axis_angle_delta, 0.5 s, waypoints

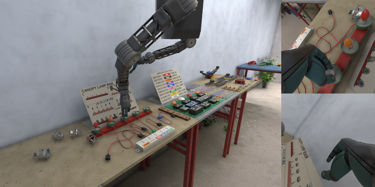R 319 -274 328, 57 10 -81, 80 15 58, 16, tips 15 25 125, 15 69 126, 7 44 74, -10 40 66. L 346 -1 84, 8 -33 -94, 23 -91 34, 16, tips 19 -29 125, 24 -59 124, 6 -62 124, -10 -43 56. Base. Camera 269 1057 588, -4 -95 -32, -100 5 -2

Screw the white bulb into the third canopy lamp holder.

right position: -0.1 0.1 -0.1; rotation: 0.69 0.72 0.11 0.1; thumb: 0.0 0.0 0.0; index: 0.0 0.0 0.0; middle: 0.0 0.0 0.0; ring: 0.0 0.0 0.0
left position: -0.5 0.3 -0.2; rotation: 0.31 -0.17 -0.94 0.3; gripper: 3.6; thumb: -0.2 1.2 0.0; index: 0.0 -1.2 0.1; middle: 0.0 -1.1 0.1; ring: 0.0 0.1 0.3
base: 0.0 0.0 0.0
